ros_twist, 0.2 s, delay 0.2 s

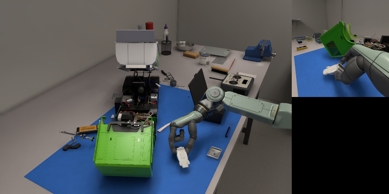R 638 -243 52, 30 56 -77, 95 -25 19, 16, tips 19 32 148, 20 80 150, 8 54 76, -14 51 67. Camera 939 462 720, -21 -84 -49, -97 25 -2

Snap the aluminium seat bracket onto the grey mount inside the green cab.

twist: {linear: {x: -0.001, y: 0.000, z: 0.002}, angular: {x: 0.00, y: 0.00, z: 0.00}}
gripper: {position: 0.001}
thumb: {thumb_x: 0.000, thumb_y: 0.000, thumb_z: 0.000}
index: {index_x: 0.000, index_y: 0.000, index_z: 0.000}
middle: {middle_x: 0.000, middle_y: 0.000, middle_z: 0.000}
ring: {ring_x: 0.000, ring_y: 0.000, ring_z: 0.000}
